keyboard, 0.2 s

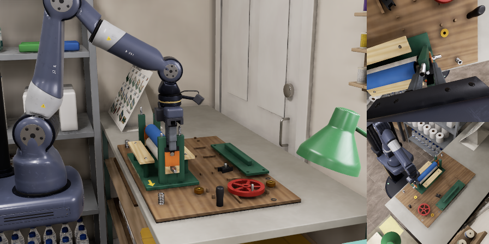R -40 390 1266, 0 100 0, 29 0 -96, 26. Base. Camera 1415, 0 25 97, 100 1 0

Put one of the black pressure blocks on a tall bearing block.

> z15
